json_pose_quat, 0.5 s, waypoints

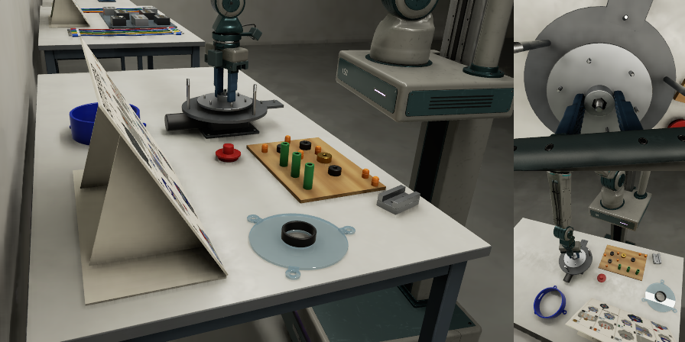R 495 -53 87, 1 -1 -100, -49 87 -1, 37. Base. Camera 724 1112 431, -24 -87 -42, -97 25 4
{"arm": {"position": [0.495, -0.053, 0.087], "rotation": [0.002, -0.252, 0.968, -0.006], "gripper": 0.037}, "base": [0.000, 0.000, 0.000]}

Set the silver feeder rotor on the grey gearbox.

{"arm": {"position": [0.495, -0.053, 0.084], "rotation": [-0.002, -0.256, 0.967, -0.003], "gripper": 0.052}}
